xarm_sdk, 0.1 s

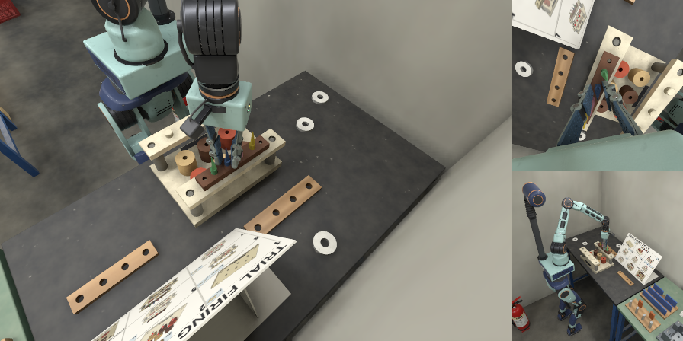R 473 -58 162, 1 -1 -100, -82 -57 0, 25. Base. Camera 751 -252 628, -38 39 -84, 69 73 3
arm.set_servo_cartesian([472.6, -58.3, 162.3, 180.0, -0.7, -55.4])
arm.set_gripper_position(152)
base.move(0.0, 0.0, 0.0)

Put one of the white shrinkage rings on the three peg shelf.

arm.set_servo_cartesian([472.6, -58.3, 172.3, 179.9, -0.7, -55.4])
base.move(-0.2, -0.1, 0.0)
